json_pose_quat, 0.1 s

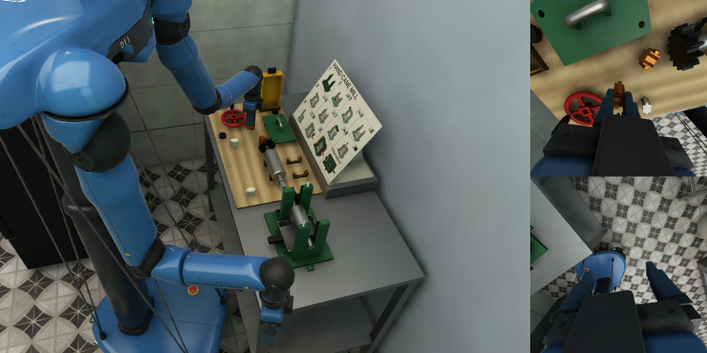R 422 -266 222, 0 0 -100, 0 -100 0, 94. L 250 639 94, 0 0 -100, -13 -99 0, 19. Base. Camera 404 -734 1253, -4 68 -73, 99 12 6
{"right": {"position": [0.422, -0.266, 0.222], "rotation": [0.000, 1.000, 0.000, 0.000], "gripper": 0.094}, "left": {"position": [0.250, 0.639, 0.094], "rotation": [0.001, 0.998, -0.063, 0.000], "gripper": 0.019}, "base": [0.000, 0.000, 0.000]}

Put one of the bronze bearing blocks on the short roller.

{"left": {"position": [0.251, 0.637, 0.102], "gripper": 0.000}}
